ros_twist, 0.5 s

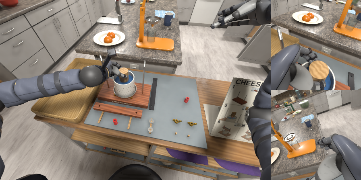R 587 -272 439, 44 69 -58, 85 -53 0, 96, tips 15 -12 123, 21 106 124, 4 106 125, -13 107 122, -28 104 102. L 569 84 198, 35 -61 -71, -87 -50 0, 44, tips 15 -16 124, 23 -75 125, 6 -75 125, -10 -43 56, -22 -42 51. Base. Head 2 51. Camera 127 3 599, 63 2 -77, 4 -100 0

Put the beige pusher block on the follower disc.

right_twist: {linear: {x: 0.000, y: 0.000, z: 0.000}, angular: {x: 0.00, y: 0.00, z: 0.00}}
right_gripper: {position: 0.096}
right_thumb: {thumb_x: 0.000, thumb_y: 0.000, thumb_z: 0.000}
right_index: {index_x: 0.000, index_y: 0.000, index_z: 0.000}
right_middle: {middle_x: 0.000, middle_y: 0.000, middle_z: 0.000}
right_ring: {ring_x: 0.000, ring_y: 0.000, ring_z: 0.000}
right_little: {little_x: 0.000, little_y: 0.000, little_z: 0.000}
left_twist: {linear: {x: 0.000, y: 0.000, z: -0.011}, angular: {x: 0.00, y: 0.00, z: 0.00}}
left_gripper: {position: 0.029}
left_thumb: {thumb_x: -0.003, thumb_y: 0.018, thumb_z: 0.004}
left_index: {index_x: 0.000, index_y: -0.009, index_z: 0.001}
left_middle: {middle_x: 0.000, middle_y: -0.009, middle_z: 0.002}
left_ring: {ring_x: 0.000, ring_y: 0.000, ring_z: 0.000}
left_little: {little_x: 0.000, little_y: 0.000, little_z: 0.000}
cmd_vel: {linear: {x: 0.000, y: 0.000}, angular: {z: 0.000}}
head: {pan: 0.00, tilt: 0.00}
